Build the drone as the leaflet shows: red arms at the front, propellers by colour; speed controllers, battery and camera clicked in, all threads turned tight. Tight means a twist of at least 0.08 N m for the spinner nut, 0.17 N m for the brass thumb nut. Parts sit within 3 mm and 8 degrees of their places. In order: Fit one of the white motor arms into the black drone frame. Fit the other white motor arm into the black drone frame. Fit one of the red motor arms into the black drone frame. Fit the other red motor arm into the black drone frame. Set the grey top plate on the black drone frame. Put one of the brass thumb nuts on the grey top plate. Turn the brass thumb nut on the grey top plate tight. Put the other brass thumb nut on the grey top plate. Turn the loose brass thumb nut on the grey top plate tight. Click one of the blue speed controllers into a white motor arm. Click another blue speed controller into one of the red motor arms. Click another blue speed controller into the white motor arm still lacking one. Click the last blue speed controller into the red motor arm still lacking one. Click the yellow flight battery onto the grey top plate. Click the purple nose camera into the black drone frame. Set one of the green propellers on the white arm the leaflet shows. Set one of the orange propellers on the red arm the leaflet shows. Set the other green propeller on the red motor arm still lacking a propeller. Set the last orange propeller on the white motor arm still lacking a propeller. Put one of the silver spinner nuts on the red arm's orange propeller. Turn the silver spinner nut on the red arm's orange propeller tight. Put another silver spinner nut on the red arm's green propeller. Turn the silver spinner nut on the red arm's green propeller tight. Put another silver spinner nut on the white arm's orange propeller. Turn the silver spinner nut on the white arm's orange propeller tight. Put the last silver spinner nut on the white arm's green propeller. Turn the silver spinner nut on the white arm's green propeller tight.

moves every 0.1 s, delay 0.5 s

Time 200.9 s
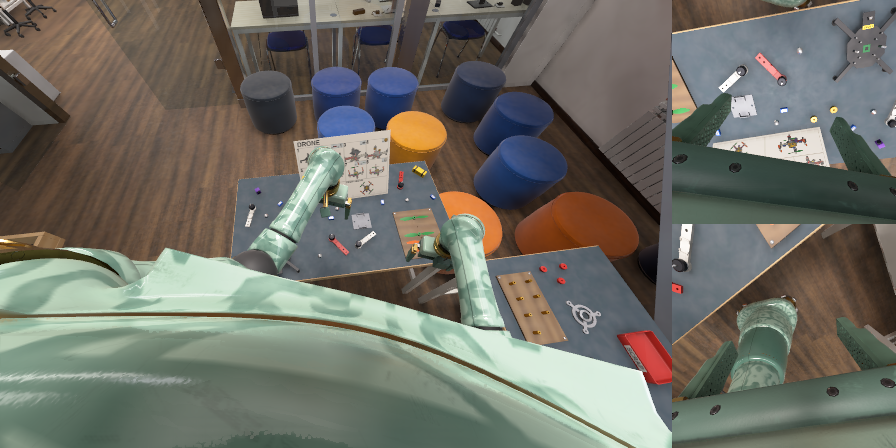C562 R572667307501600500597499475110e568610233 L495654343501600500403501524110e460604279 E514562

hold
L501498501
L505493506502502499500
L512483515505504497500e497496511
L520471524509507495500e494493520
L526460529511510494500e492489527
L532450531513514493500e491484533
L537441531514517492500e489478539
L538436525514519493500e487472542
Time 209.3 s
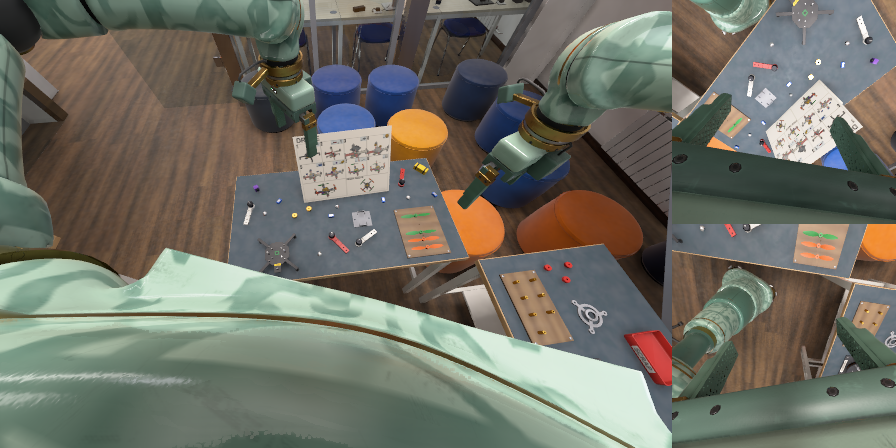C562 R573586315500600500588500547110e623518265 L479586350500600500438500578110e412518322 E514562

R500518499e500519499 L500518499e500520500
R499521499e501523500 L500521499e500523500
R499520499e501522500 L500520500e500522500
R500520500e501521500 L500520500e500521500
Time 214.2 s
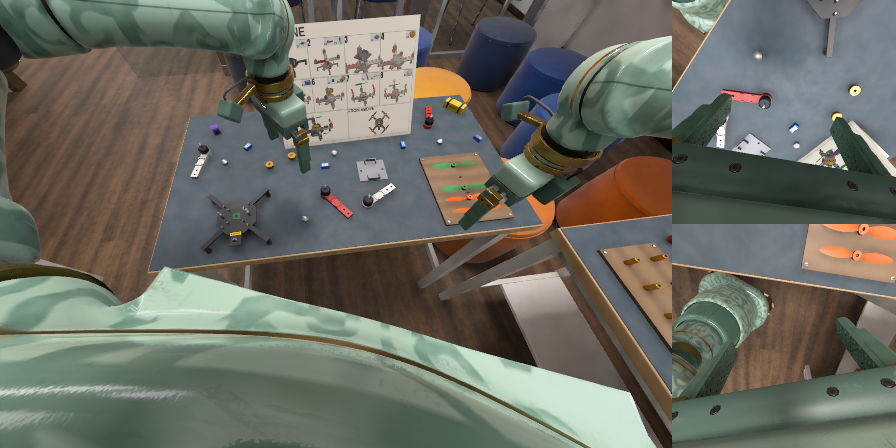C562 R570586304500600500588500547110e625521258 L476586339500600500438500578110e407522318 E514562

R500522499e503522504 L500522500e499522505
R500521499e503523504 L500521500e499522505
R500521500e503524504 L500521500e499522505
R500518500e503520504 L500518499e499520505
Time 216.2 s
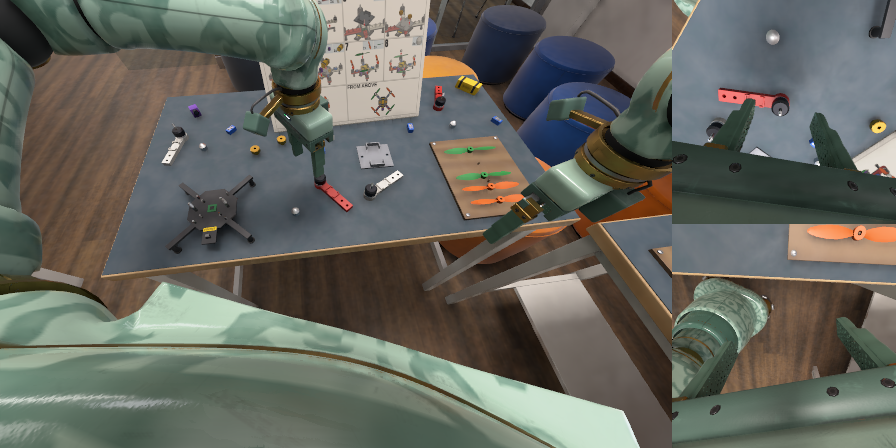C562 R576577292500600500594500535110e629519247 L490586331500600499438500578047e416522320 E514562

L529520502
L512514501
R499499499500500499500
L500500500
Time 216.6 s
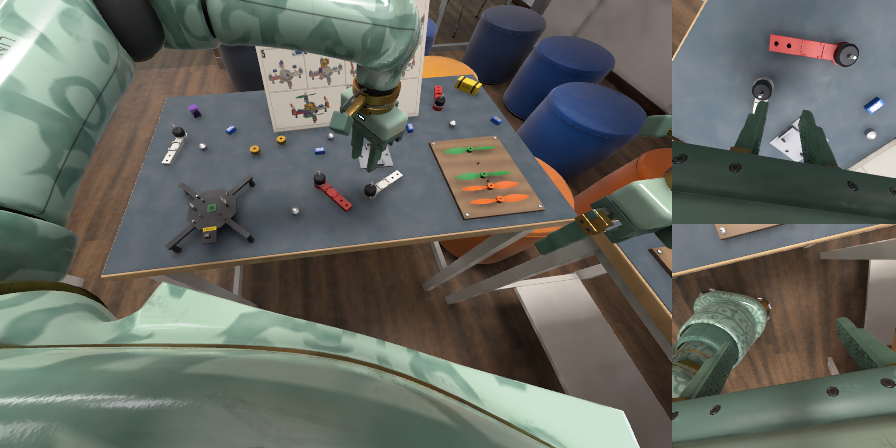C562 R594579284500600501599500514110e635524226 L518587333499600500438500579035e444522324 E514562

hold
L499502500
L497511499499501500500
R499500500 L496521498
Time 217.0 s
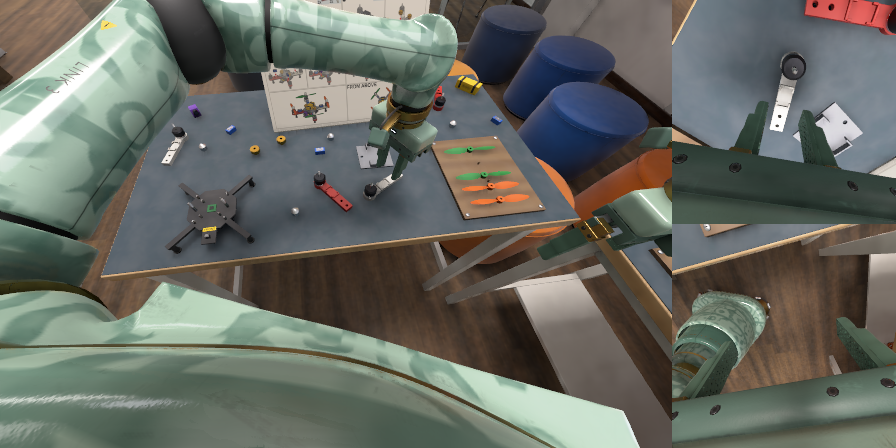C562 R596581284499600500599501512110e636526223 L529594333499600500438500579035e458527323 E514562

L497525498
R500500500 L499523498
L500517499
L500511499
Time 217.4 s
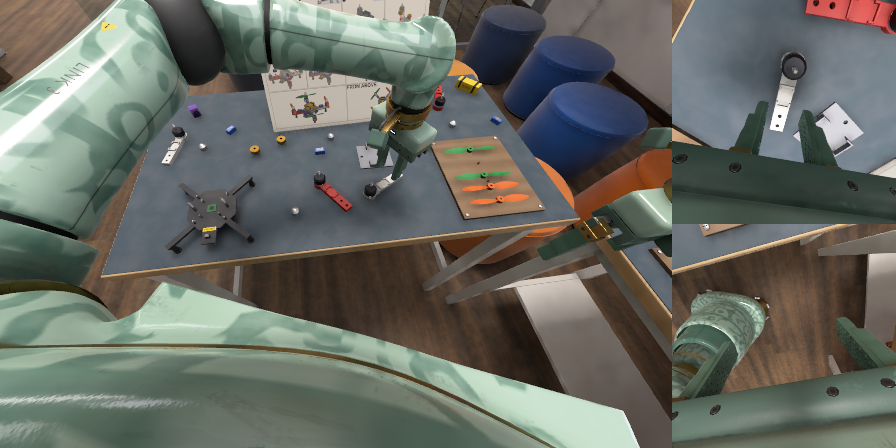C562 R596581283500600500599500512110e636526223 L529594334500600500438500579035e458528323 E514562

L499505500
L499502500
hold
L500500499500500500474
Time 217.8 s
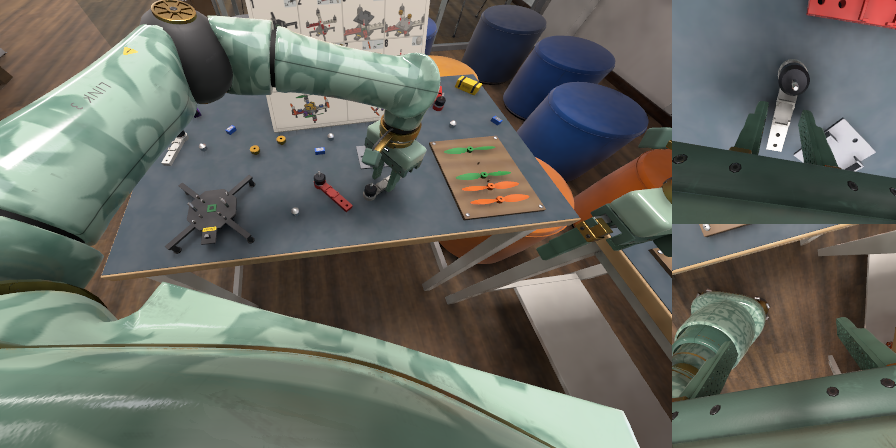C562 R596581284500600500599500512110e636526223 L528604333500600499439500579035e458534323 E514562

hold
hold
hold
hold
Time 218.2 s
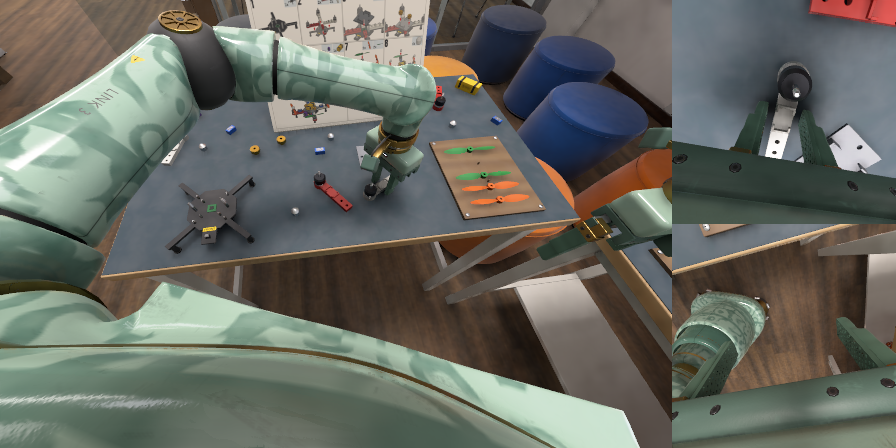C562 R596581284500600500599500512110e636526223 L528607333500600499439500579035e458536323 E514562

hold
L496482500500507500500
L490466500500516499500
L477462499500531499500
L463469498499544500500
L453477498499551501500
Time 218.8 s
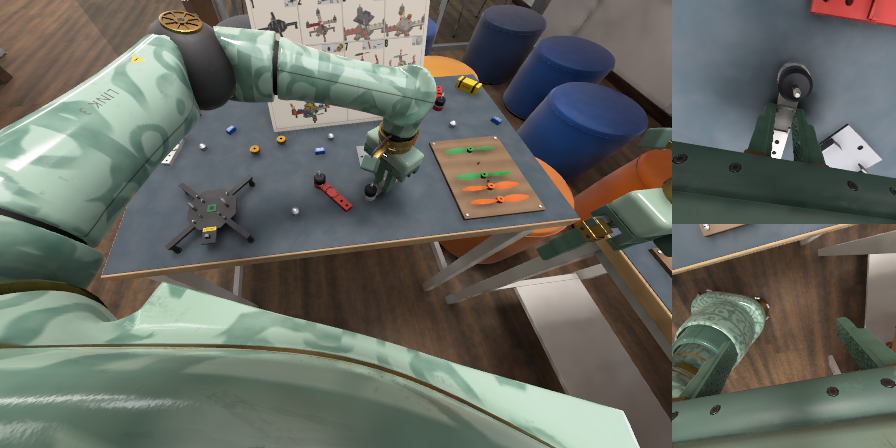C562 R596581284500600500599500512110e636526223 L528607333500600499439500579019e458536323 E514562

L449484498500552500500
L447489497500552500500
L446492497500552501500
L446495497500553501500
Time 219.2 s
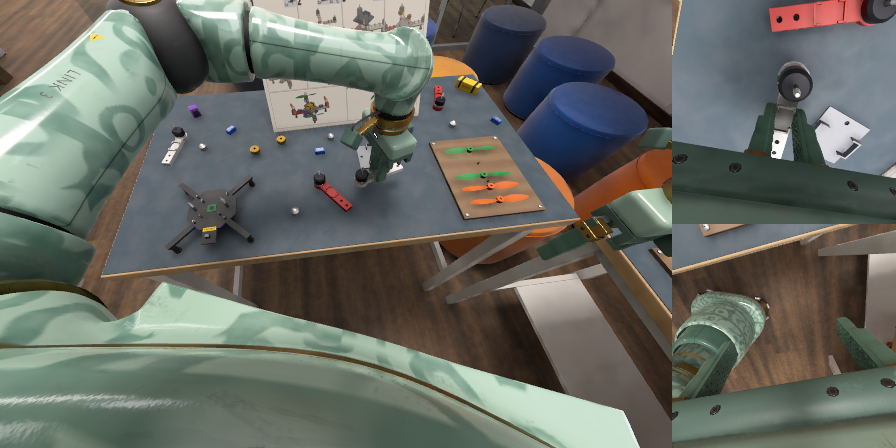C562 R596581284500600500599500512110e636526223 L521595333501600500467501594019e451531325 E514562

L446495497500553500500
L445495497500553500500e451516481
L445495497500552501500
L446497497500552501500
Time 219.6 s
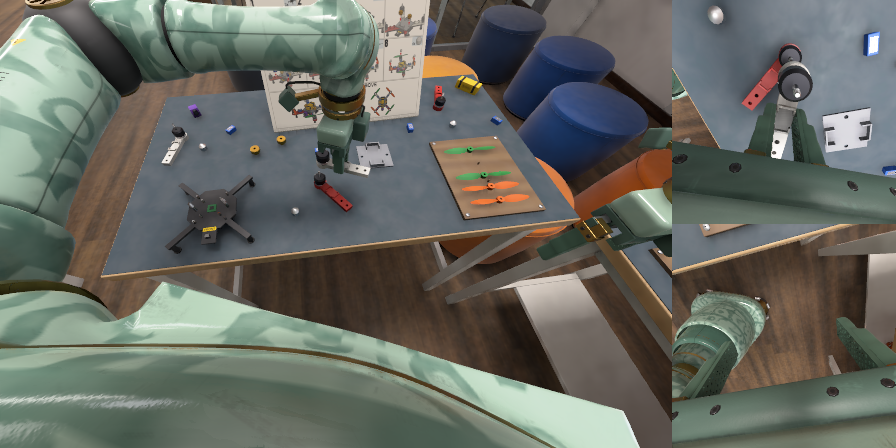C562 R596581284500600500599500512110e636526223 L500588332501600499540500591019e430532324 E514562

L447498497500552501500
L446502496500552501500
L448506497500549500500
L461515498500535500500
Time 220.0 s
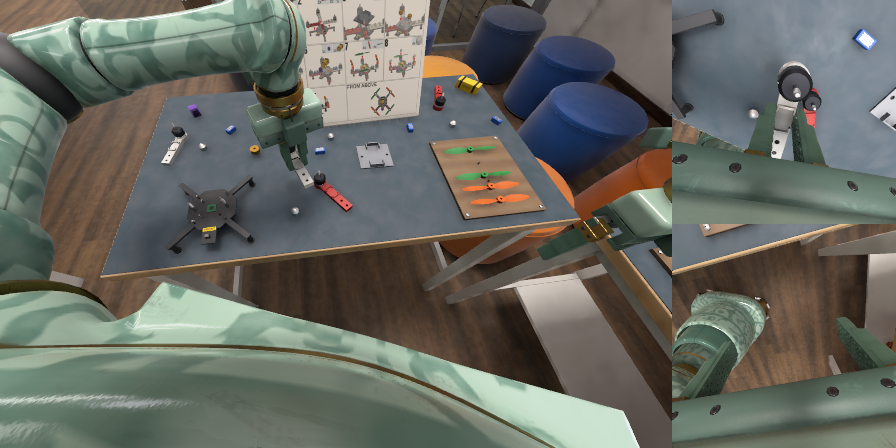C562 R596581283500600500599500512110e636526223 L478586331502600499593499537019e409537318 E514562

L476522499500519501500
L490516499500508501500
hold
L500500499
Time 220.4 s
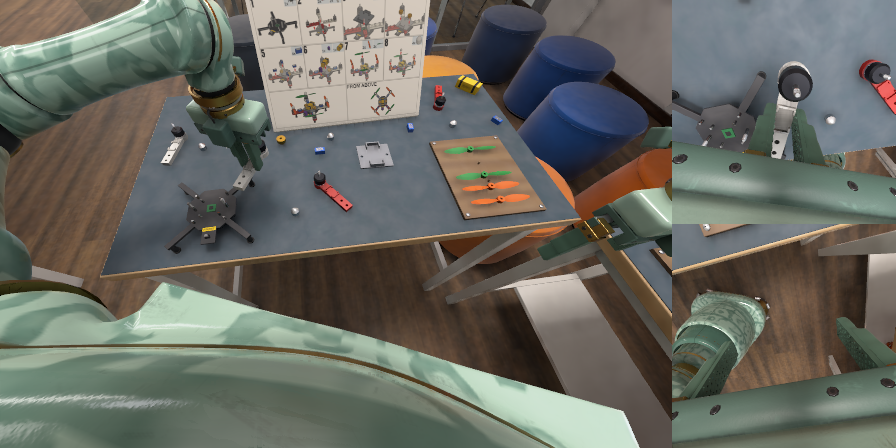C562 R596581283500600500599500512110e636526223 L456586330501600499593499464019e390542306 E514562

hold
hold
L499501500
L499503501
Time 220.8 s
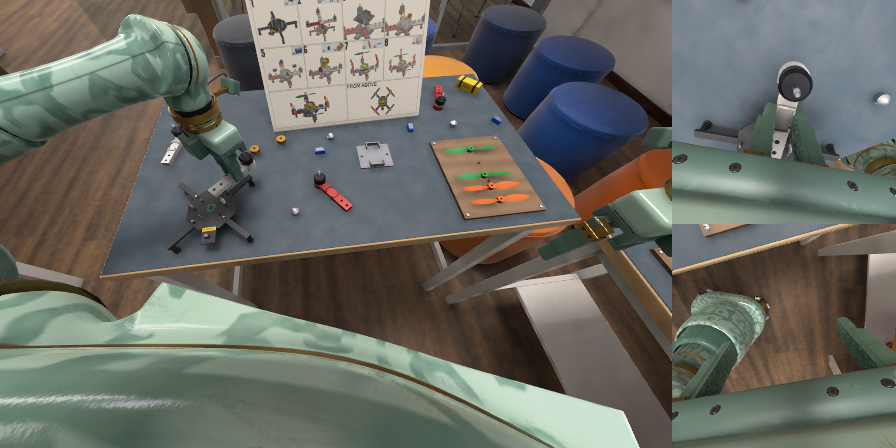C562 R596581283500600500599500512110e636526223 L447593329500600499581499441019e382546297 E514562

L499505501
L499505500
L499504500
L500504500
L500505500
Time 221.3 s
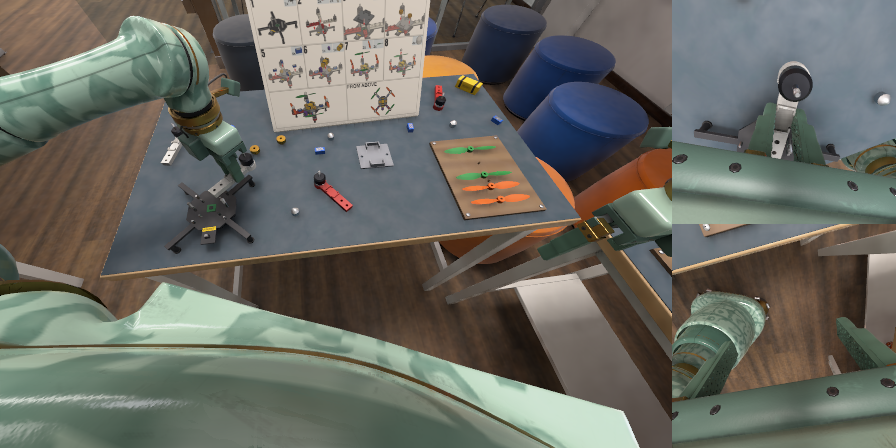C562 R596581283500600500599500512110e636526223 L447593329500600499581499441019e382546297 E514562

L500505499
L500504499
L500504499
L500505500
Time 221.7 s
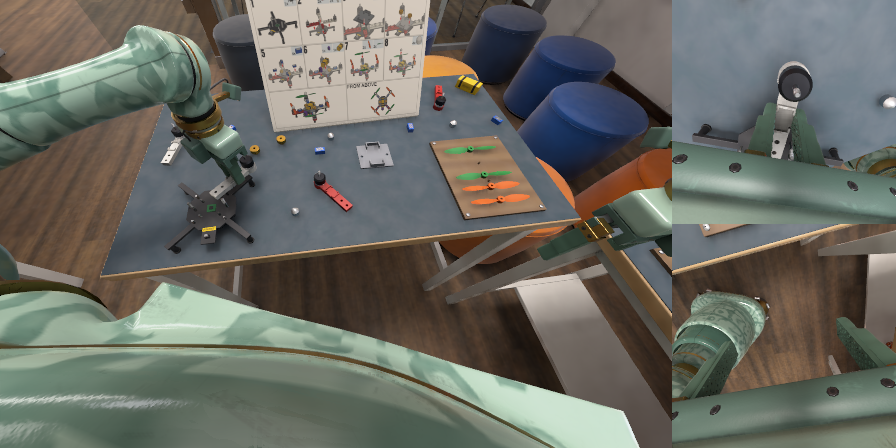C562 R596581283500600500599500512110e636526223 L446595330500600499581499441019e382547297 E514562

L500505500
L500504500
L500504499
L500506499
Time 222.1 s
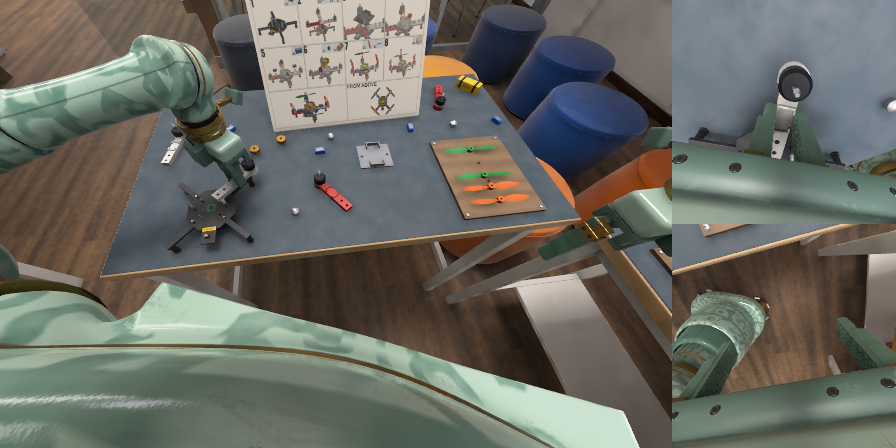C562 R596581283500600500599500512110e636526223 L446597330500600499581499441019e382548296 E514562

L500508499
L500500500500500500500
hold
hold
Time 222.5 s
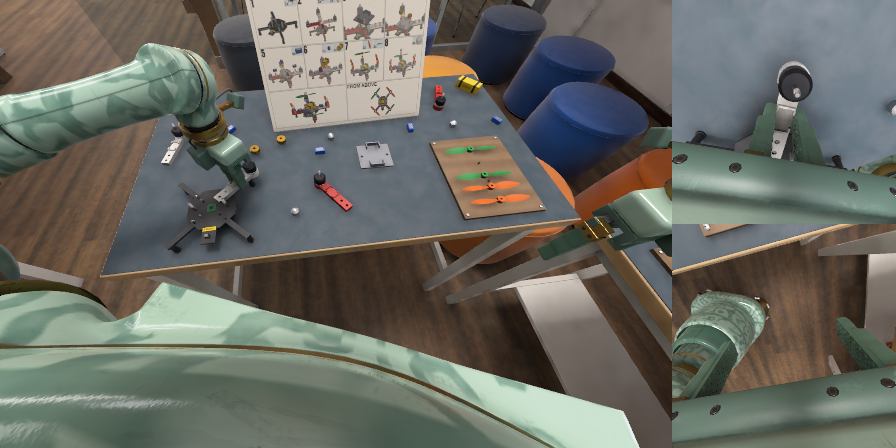C562 R596581283500600500599500512110e636526223 L446599330501600499581499441019e382548296 E514562

hold
hold
hold
L500500499499500500512
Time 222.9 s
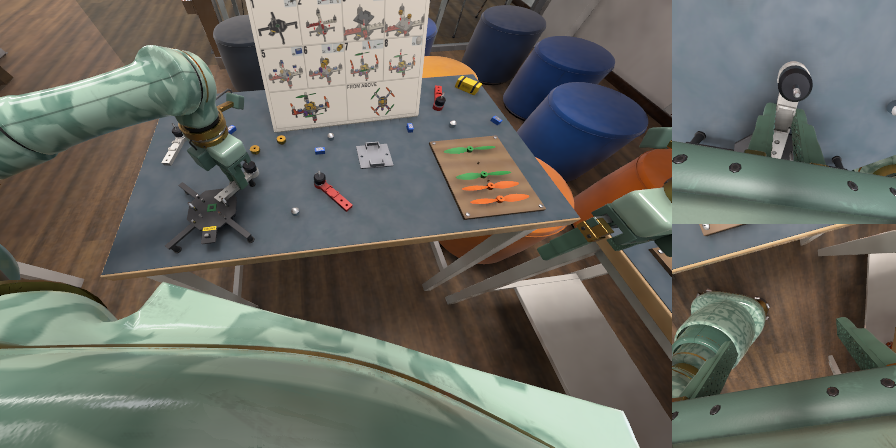C562 R596581284500600500599500512110e636526223 L446599330501600500581499441019e382548296 E514562

hold
hold
hold
L498491501500499500500
L496475502500498500500
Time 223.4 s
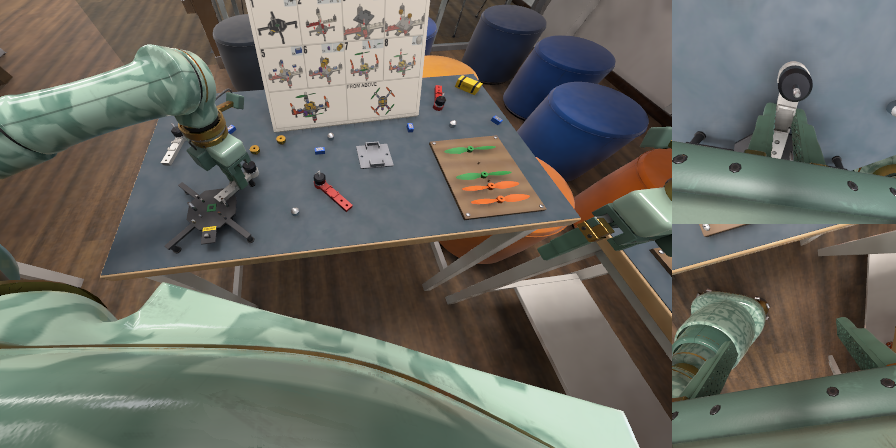C562 R596581283500600500599500512110e636526223 L446599330501600500581499441019e382548296 E514562

L485467510500494500504
L467469522500489501500
L452478533500485501500
L445488537500483500500
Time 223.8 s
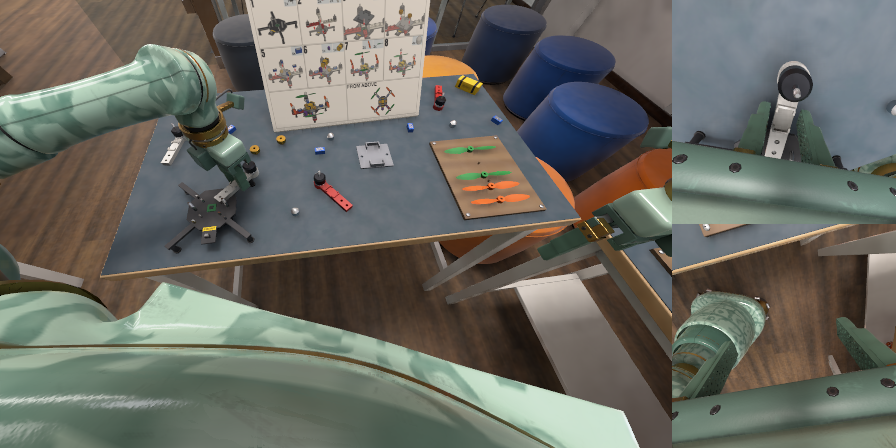C562 R596581283500600500599500512110e636526223 L446599330501600499581499441031e382548296 E514562

L443496538500482500500
L442500538500482501500
L443504537500483501500
L445508537501483501500
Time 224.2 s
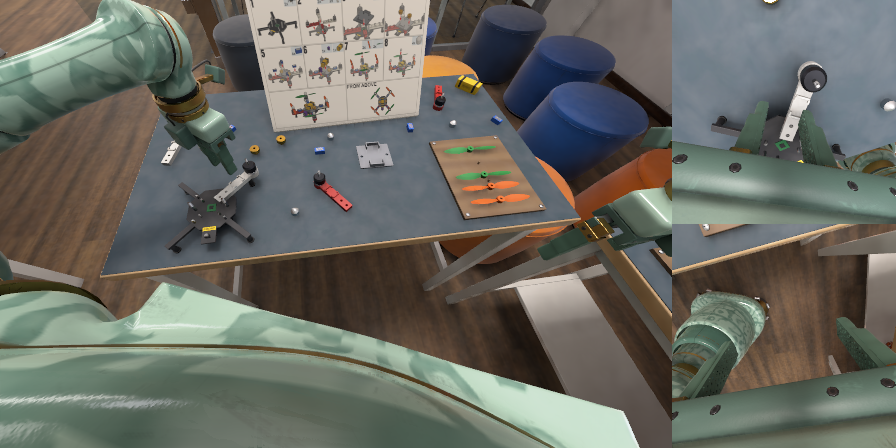C562 R596581283500600500599500512110e636526223 L439588335501600499586499449035e379543295 E514562

L453513531501486501500
L467519521500491501500
L483517511501496501500
L493510505
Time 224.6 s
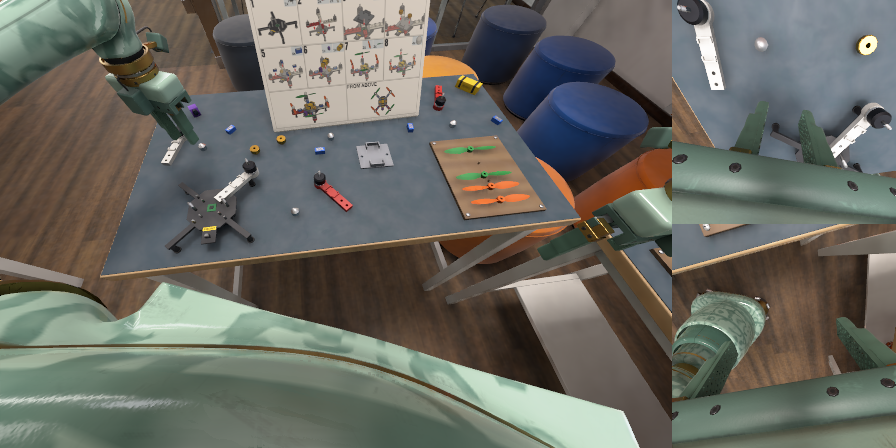C562 R596581283500600500599500512110e636526223 L416585351501600499596499472035e377541291 E514562

L498503501501500501500
hold
hold
L500512502
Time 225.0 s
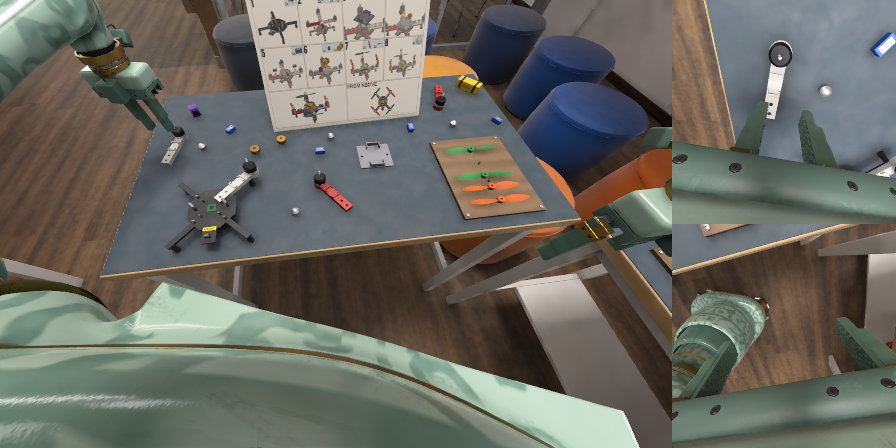C562 R596581283500600500599500512110e636526223 L397590363502600498600498492035e379543294 E514562

L499523503501500500500
L499528502
L499524501
L500518500501500500500
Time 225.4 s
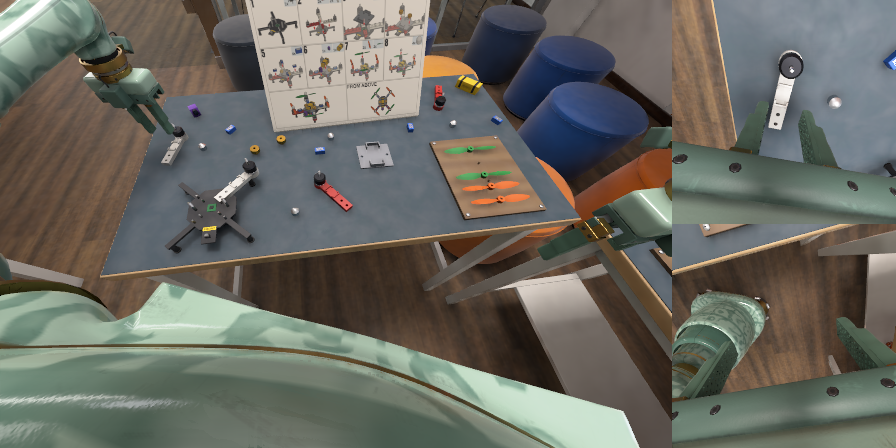C562 R596581283500600500599500512110e636526223 L395593365501600499600499493035e380544294 E514562

L500511500
L500505500
hold
hold
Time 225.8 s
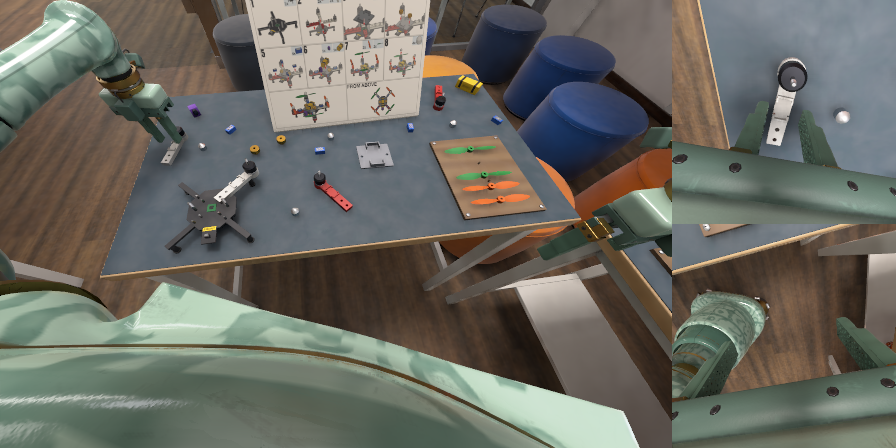C562 R596581283500600500599500512110e636526223 L395602366501600500600499493035e380546294 E514562

L500499499500500500474
hold
hold
L500500500
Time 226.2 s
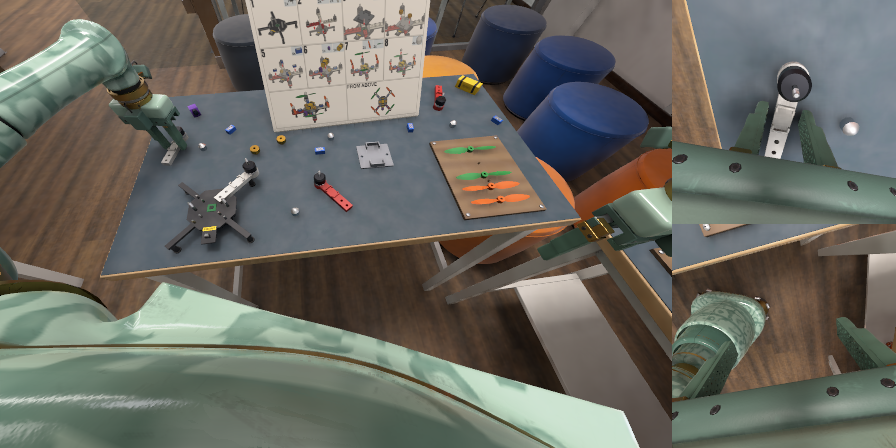C562 R596581283500600500599500512110e636526223 L395606366501600500600499493035e381548294 E514562

L500497500
L501485498500497500500
L503472495500493500500
L506468490500489500500
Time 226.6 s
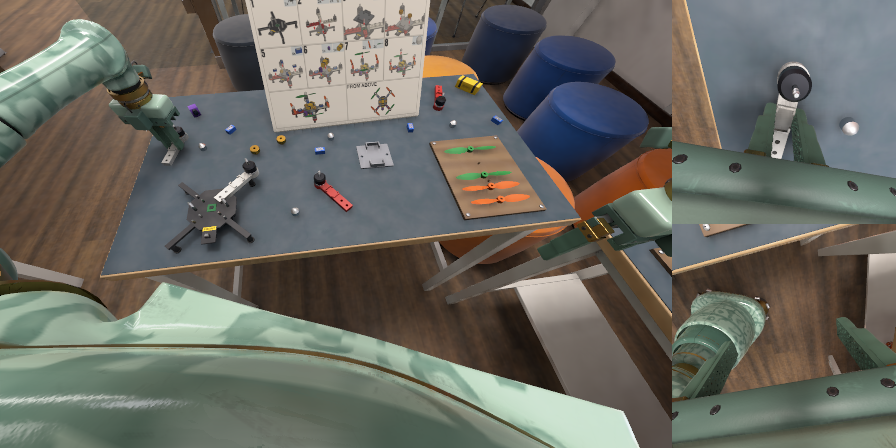C562 R596581283500600500599500512110e636526223 L395606366501600500600499493019e381548294 E514562

L509472484500485500500
L512479480500482500500
L514483477499482500500
L515487475499482500500
L515489474500482500500
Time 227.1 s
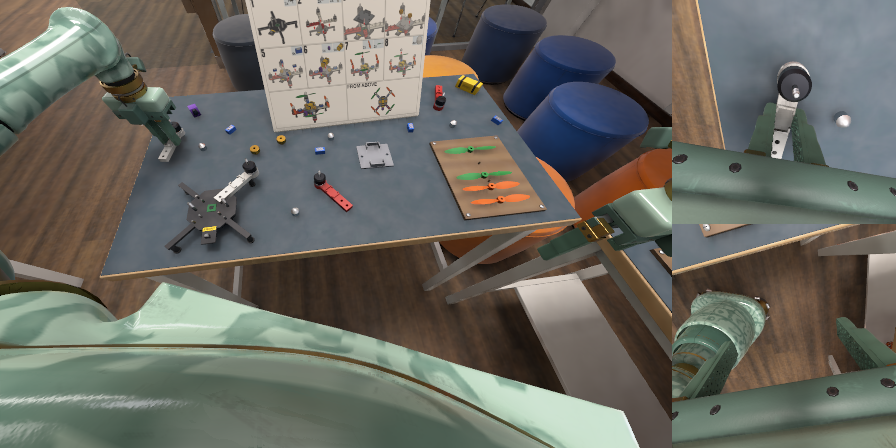C562 R596581283500600500599500512110e636526223 L395601365501600501600499497019e380546293 E514562

L516492473500482499500
L516493473499482499500
L516495473499482499500
L516496473499482500500
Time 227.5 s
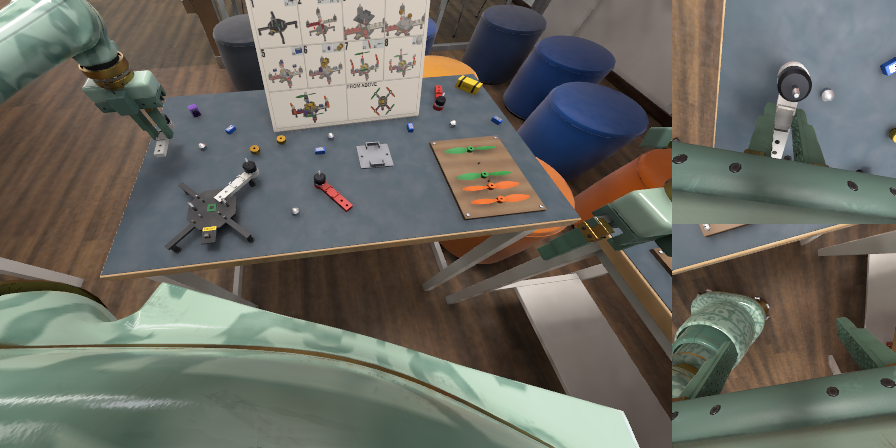C562 R596581283500600500599500512110e636526223 L400591357500600501598500521019e375542289 E514562

L517497472499482500500
L517498472500482500500
L517501472500482499500
L516506473500482499500
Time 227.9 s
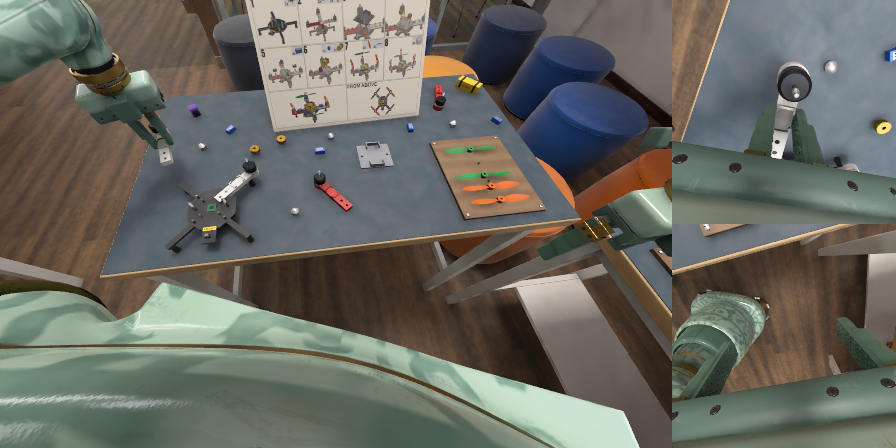C562 R596581283500600500599500512110e636526223 L407587346500600501589500546019e372538283 E514562

L513515479499487500500
L509521486499492500500
L504515493
L501505497
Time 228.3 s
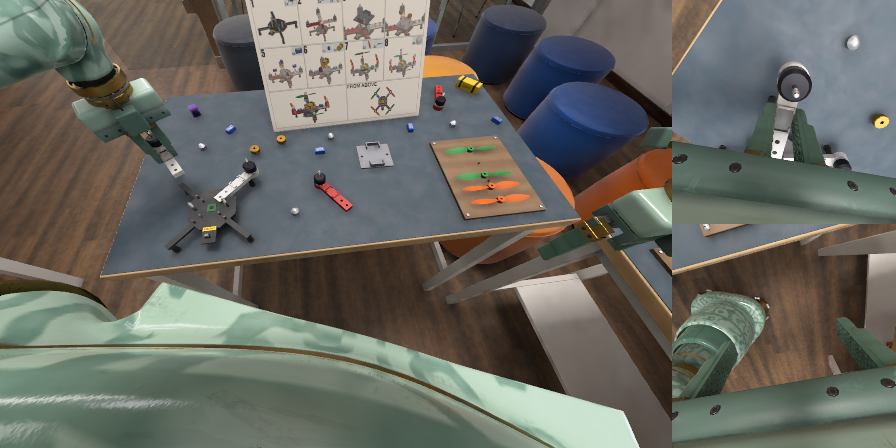C562 R596581283500600500599500512110e636526223 L414586335500600501574500567019e369535278 E514562

hold
hold
L500500500
L499502500
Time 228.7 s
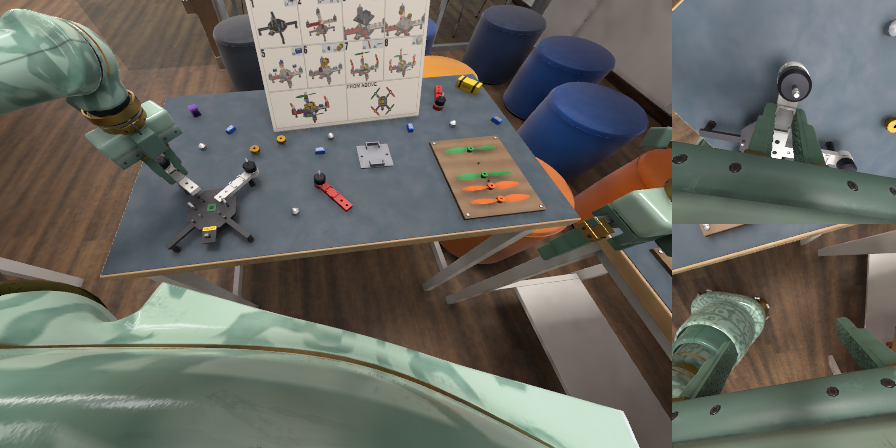C562 R596581283500600500599500512110e636526223 L419591326500600500559500581019e368535275 E514562

L499504500
L499504500500501500500
L499505501
L499505501
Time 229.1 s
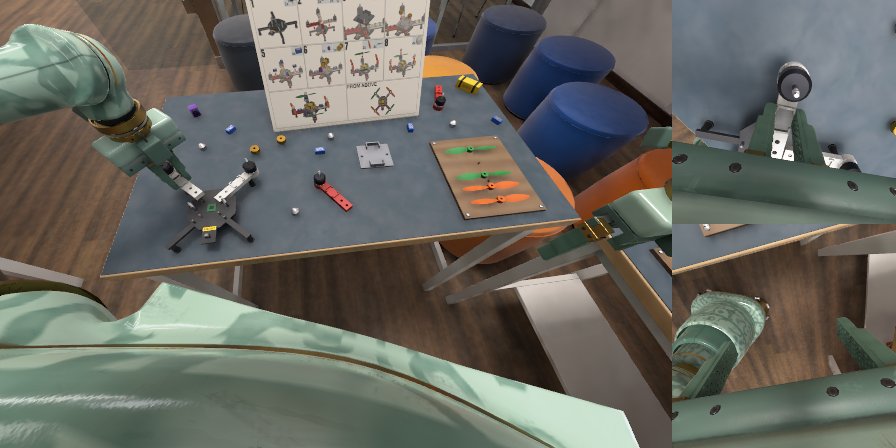C562 R596581283500600500599500512110e636526223 L419593325500600500559500581019e368535274 E514562

L500505500
L500505499
L500505499
L500505499
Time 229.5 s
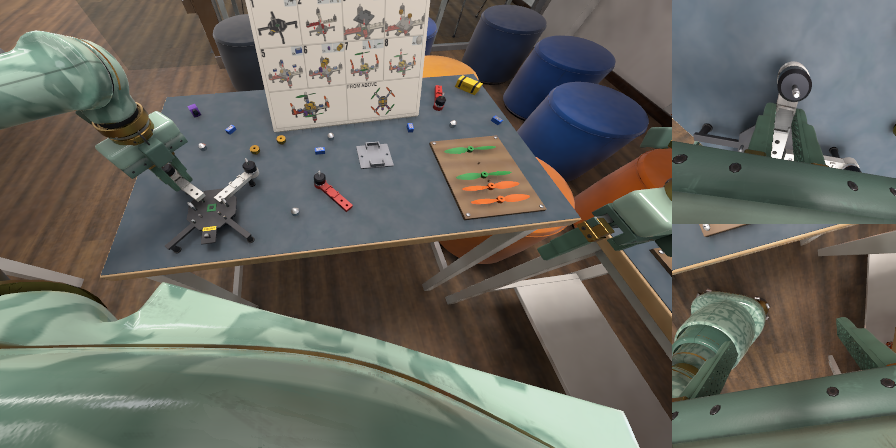C562 R596581283500600500599500512110e636526223 L419595326500600500559500580019e368535274 E514562

L500505500
L500505500
L500505500
L500505500
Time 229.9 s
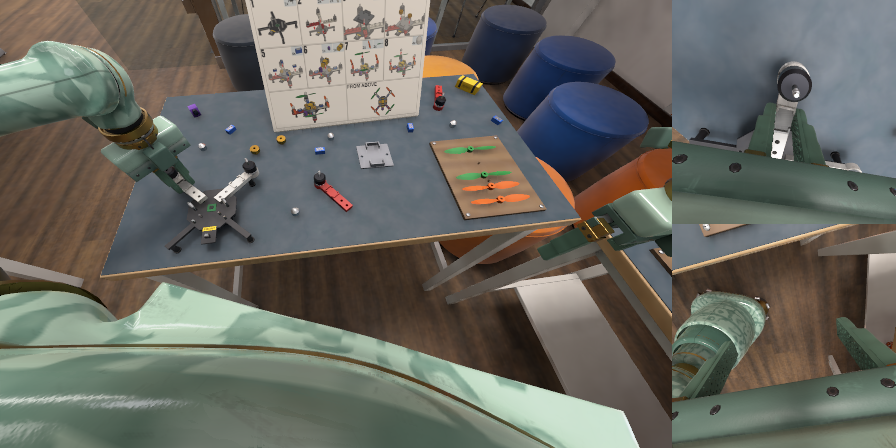C562 R596581283500600500599500512110e636526223 L419597326500600500560500580019e368535275 E514562

L500507499500500500500
L500500500
hold
hold
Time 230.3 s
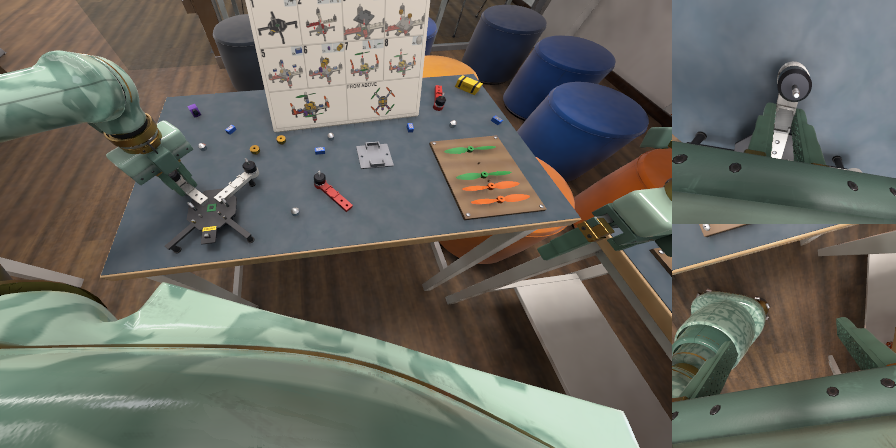C562 R596581283500600500599500512110e636526223 L419599326500600500560500580019e368536275 E514562

hold
hold
hold
L500500499500500500512
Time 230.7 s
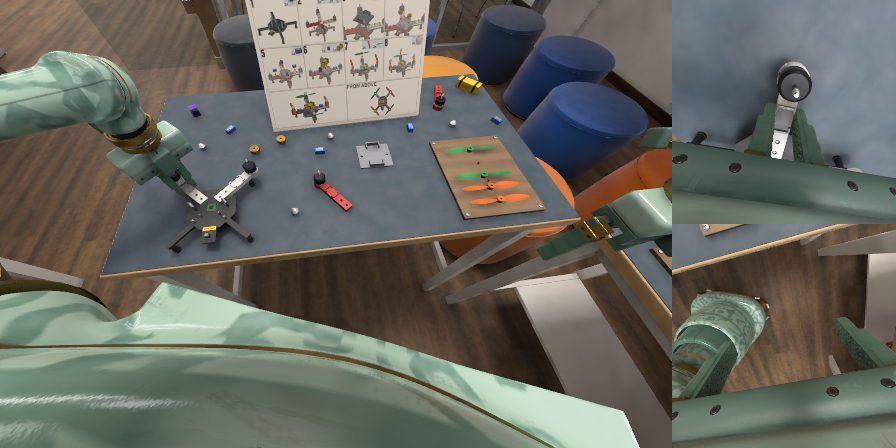C562 R596581283500600500599500512110e636526223 L419599326500600500560500580019e368536275 E514562

hold
hold
hold
L499493500
L499481500500499500500
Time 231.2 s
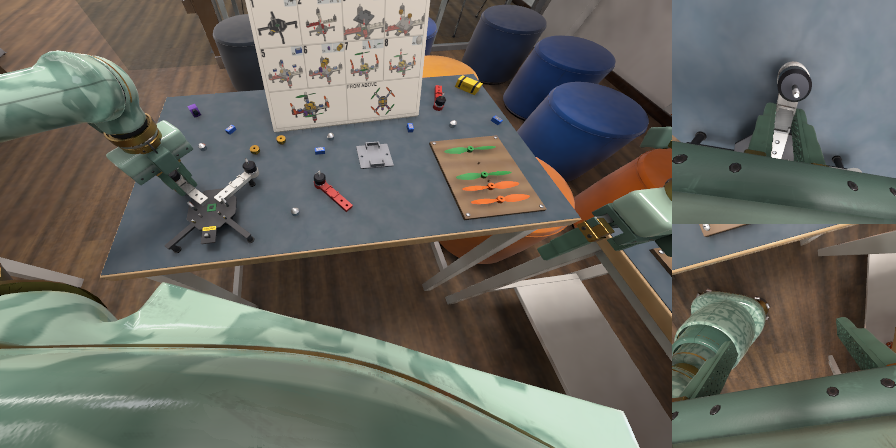C562 R596581283500600500599500512110e636526223 L419599326500600500560500580019e368536275 E514562

L496468504500496500500
L488460512500490500500
L479460523500485500500
L470468532500482500500
